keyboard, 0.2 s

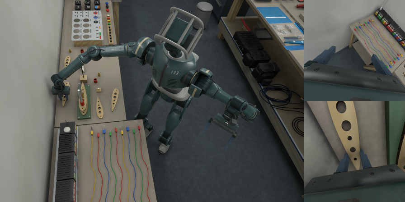R -499 1341 926, 0 100 0, 99 0 10, 33. L 405 931 452, -38 74 -55, -82 0 57, 110. Base. Camera 1357, 9 81 58, 99 -11 0

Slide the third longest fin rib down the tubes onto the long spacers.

R> r10 x12
